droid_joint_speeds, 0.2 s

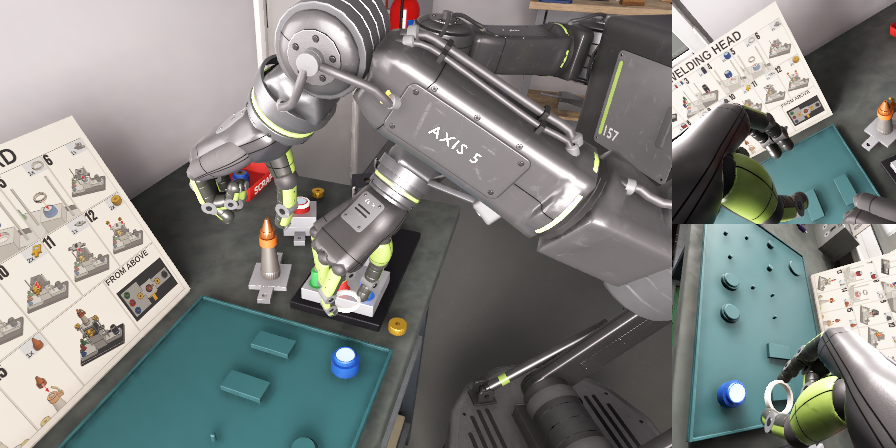R joints 96 -8 -96 69 -117 68 -127, 547 156 114, 8 -15 -99, 88 47 0, 18, tips 17 23 124, 15 67 126, 7 45 63, -10 43 56, -22 42 51. L joints 87 26 -52 58 78 -82 1, 645 155 244, -9 -16 -98, -87 50 0, 44, tips 15 -17 124, 24 -76 125, 6 -76 126, -10 -41 66, -21 -39 59. Torso joints 324. Base. Camera 632 605 507, -13 -84 -53, -99 15 1

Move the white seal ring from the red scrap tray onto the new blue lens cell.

[-0.66, -0.13, 0.28, -0.16, -0.69, 0.04, -0.10, 0.97, 0.000, 0.000, 0.000, 0.000, 0.000, 0.000, 0.000, 0.000, 0.000, 0.000, 0.000, 0.000, 0.000, 0.000, 0.000, -0.03, 0.01, 0.00, 0.04, -0.01, 0.02, 0.01, 0.54, 0.000, 0.000, 0.000, 0.000, 0.000, 0.000, 0.000, 0.000, 0.000, 0.000, 0.000, 0.000, 0.000, 0.000, 0.000, 0.014, 0.000, 0.000, 0.00]
